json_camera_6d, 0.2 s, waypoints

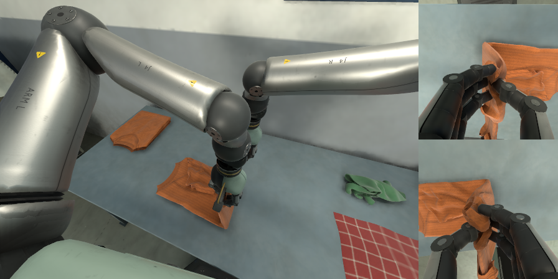R 132 54 572, 2 71 70, 90 29 -32, 3, tips 0 -14 144, 23 -5 143, 0 7 147, -23 1 145. L 54 172 454, 4 72 69, -90 -27 33, 4, tips 0 15 144, 23 2 144, 0 -6 147, -23 3 144. Base. Head 12 45. Camera 693, 0 -71 -71
{"right": {"position": [0.132, 0.054, 0.572], "rotation": [0.429, -0.640, 0.638, 0.903, 0.287, -0.319], "gripper": 0.003, "thumb": [0.000, -0.014, 0.144], "index": [0.023, -0.005, 0.143], "middle": [0.000, 0.007, 0.147], "ring": [-0.023, 0.001, 0.145]}, "left": {"position": [0.054, 0.172, 0.454], "rotation": [-0.427, 0.641, -0.637, -0.903, -0.270, 0.334], "gripper": 0.004, "thumb": [0.000, 0.015, 0.144], "index": [0.023, 0.002, 0.144], "middle": [0.000, -0.006, 0.147], "ring": [-0.023, 0.003, 0.144]}, "base": [0.000, 0.000, 0.000], "head": [0.209, 0.784]}

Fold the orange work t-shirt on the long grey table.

{"right": {"position": [0.153, 0.061, 0.566], "rotation": [0.441, -0.635, 0.635, 0.897, 0.295, -0.328], "gripper": 0.000, "thumb": [0.000, 0.013, 0.129], "index": [0.023, -0.013, 0.139], "middle": [0.000, -0.011, 0.138], "ring": [-0.023, -0.011, 0.139]}, "left": {"position": [0.073, 0.178, 0.449], "rotation": [-0.435, 0.638, -0.635, -0.899, -0.275, 0.340], "gripper": 0.000, "thumb": [0.000, -0.011, 0.129], "index": [0.023, 0.010, 0.139], "middle": [0.000, 0.012, 0.138], "ring": [-0.023, 0.014, 0.138]}, "base": [0.003, 0.014, 0.010], "head": [0.209, 0.783]}
